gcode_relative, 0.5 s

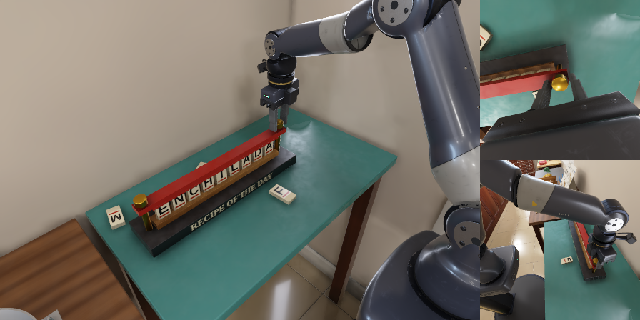R 591 -94 133, 0 0 -100, 9 -100 0, 38. Camera 83 506 626, 59 -52 -62, -68 -73 -3

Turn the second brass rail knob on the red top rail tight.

G91 G1 X0.4 Y0.3 Z0.4 A0.1 B0.1 C30.5 S37.7
